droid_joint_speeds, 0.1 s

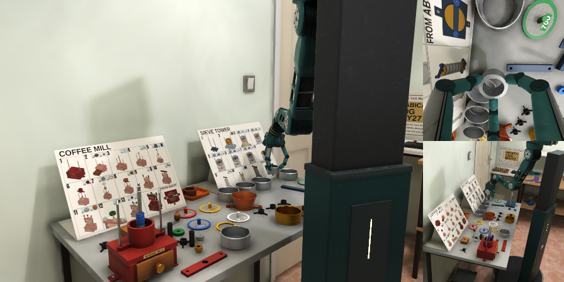R joints 18 20 76 18 -59 151, 542 -122 98, 0 0 -100, -99 -12 0, 49, tips 0 -33 152, 28 16 152, -29 17 152. Torso joints 795. Base. Camera -766 576 481, 94 -29 -18, -30 -95 -2

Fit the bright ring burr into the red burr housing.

[-0.28, -0.50, 0.91, 0.12, -0.49, -0.16, 0.77, 0.000, 0.000, 0.000, 0.000, 0.000, 0.000, 0.000, 0.000, 0.000, 0.000, 0.000, 0.000, 0.00]
